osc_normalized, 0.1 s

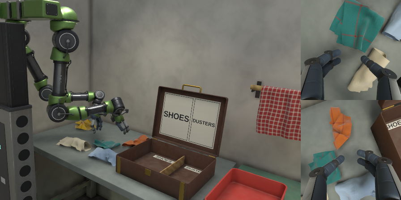R 457 -311 933, 42 -12 -90, -26 -97 0, 30, tips 0 -24 146, 12 23 147, -12 23 147. L 431 -82 888, 3 -7 -100, -94 -34 -1, 48, tips 0 33 146, 12 -32 146, -12 -32 146. Base. Camera -783 -1378 1532, 80 56 -23, 58 -81 5

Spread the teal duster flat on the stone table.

[0.000, 0.000, 0.000, 0.000, 0.000, 0.000, 0.51, 0.000, 0.000, 0.000, 0.000, 0.000, 0.000, 0.000, 0.000, 0.000, -0.023, -0.056, -0.042, 0.018, 0.009, -0.084, 0.24, 0.000, 0.000, 0.000, 0.000, 0.000, 0.000, 0.000, 0.000, 0.000, 0.000, 0.000, 0.000]
